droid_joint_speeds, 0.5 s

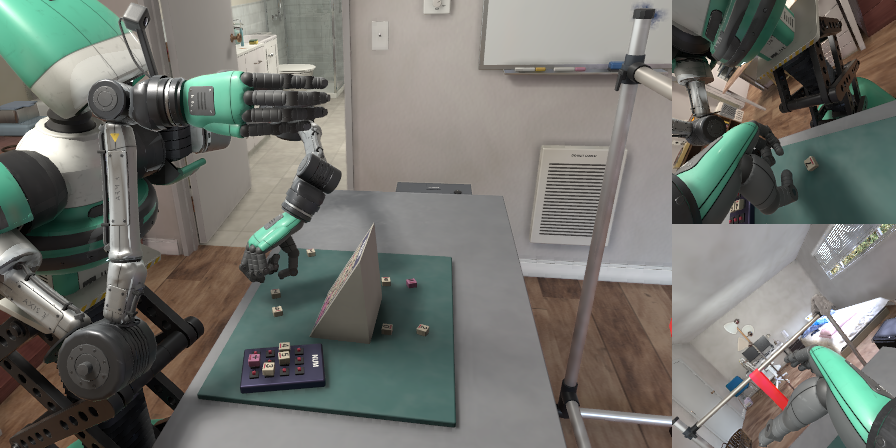R joints 64 2 -25 133 5 -90 99, 498 9 440, 54 83 -13, 84 -53 16, 96, tips 15 -12 123, 21 106 124, 4 106 125, -13 107 122, -28 104 102. L joints 97 63 -91 121 122 -72 -93, 360 116 55, 13 -16 -98, 77 64 0, 12, tips 18 -28 106, 17 -67 108, 6 -44 74, -10 -40 65, -22 -39 59. Torso joints 177. Camera 837 -592 575, -39 81 -43, 91 42 -4

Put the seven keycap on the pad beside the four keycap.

[0.00, 0.00, 0.00, 0.00, 0.00, 0.00, 0.00, 0.00, 0.000, 0.000, 0.000, 0.000, 0.000, 0.000, 0.000, 0.000, 0.000, 0.000, 0.000, 0.000, 0.000, 0.000, 0.000, -0.08, 0.13, -0.02, 0.06, -0.07, 0.08, -0.11, 0.87, 0.000, 0.000, 0.000, 0.000, 0.000, 0.000, 0.000, 0.000, 0.000, 0.000, -0.001, 0.002, 0.000, 0.000, 0.000, 0.000]
